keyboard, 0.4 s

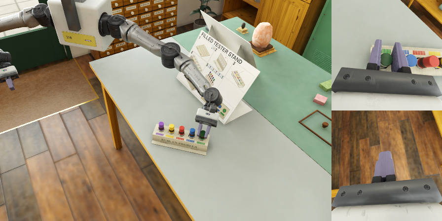R -788 922 1056, 42 48 -77, -88 0 -48, 0. L 168 901 734, -30 49 -81, -94 -1 34, 22. Base. Camera 986, 1 72 70, 100 -1 0

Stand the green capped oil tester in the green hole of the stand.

L> a1 z15
